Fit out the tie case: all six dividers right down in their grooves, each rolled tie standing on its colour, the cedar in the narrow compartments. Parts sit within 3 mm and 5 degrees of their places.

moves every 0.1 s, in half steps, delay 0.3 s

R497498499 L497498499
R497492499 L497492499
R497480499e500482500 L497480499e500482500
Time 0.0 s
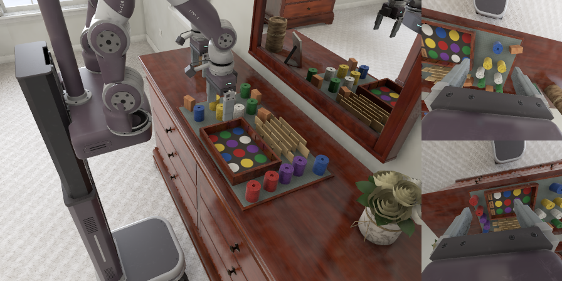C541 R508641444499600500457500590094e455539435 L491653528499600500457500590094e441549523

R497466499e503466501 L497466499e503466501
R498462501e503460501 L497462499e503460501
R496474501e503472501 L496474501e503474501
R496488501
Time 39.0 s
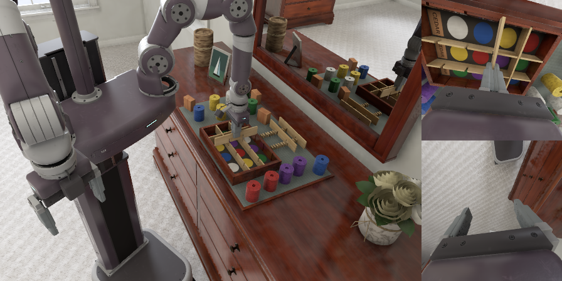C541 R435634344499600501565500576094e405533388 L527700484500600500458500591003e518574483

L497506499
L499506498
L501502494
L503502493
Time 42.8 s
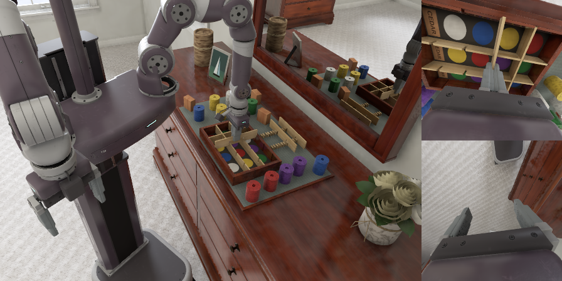C541 R435634344499600501565500576094e405533388 L527705484500600500458500591003e518579483

hold
L500500500500500500510
hold
hold
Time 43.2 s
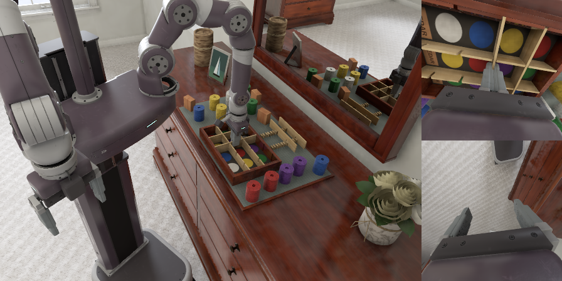C541 R435634344499600501565500576094e405533388 L527711484499600500458500591003e518585483

hold
hold
hold
L497454499
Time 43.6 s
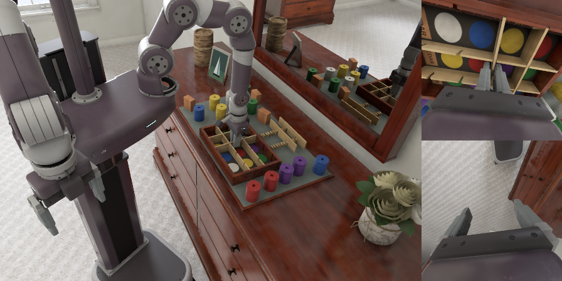C541 R435634344499600501565500576094e405533388 L527711484499600500458500591013e519585483

L504416502500506500500
L535426515502534499500
L571460529503564501500
L600484540501590502500
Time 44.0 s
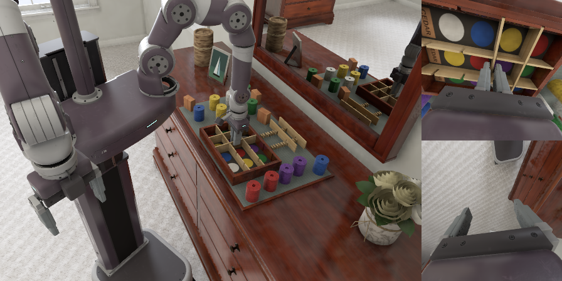C541 R435634344499600501565500576094e405533388 L528706484500600500459500591013e518582483

L617496546499602503500
L619500546498606501500
L619498546499606498500
L614498543501604497500
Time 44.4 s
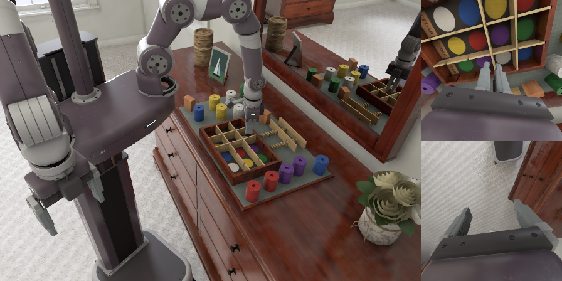C541 R434634344500600501565500576094e405533388 L543698490499600500507500600013e518575484

L606500541501598497500
L579512530501576497500
L551524521501550497500
L526532509501526497500
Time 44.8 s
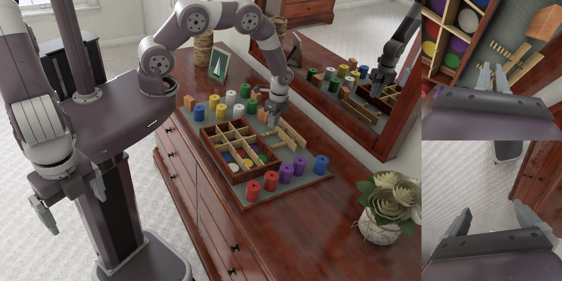C541 R435634344499600501565500576094e405533388 L568698499499600499573501568013e526585489

L509532503
L500520500
hold
hold
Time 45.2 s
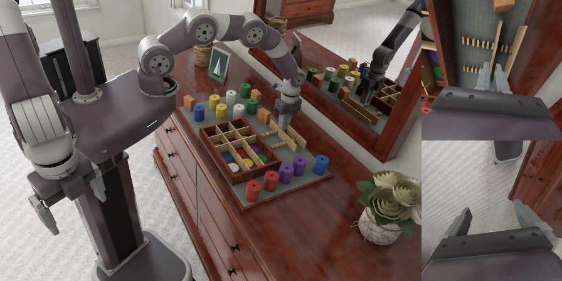C541 R435634344499600501565500576094e405533388 L578704503499600499591501541013e531596491

hold
hold
L497512499
L497528499
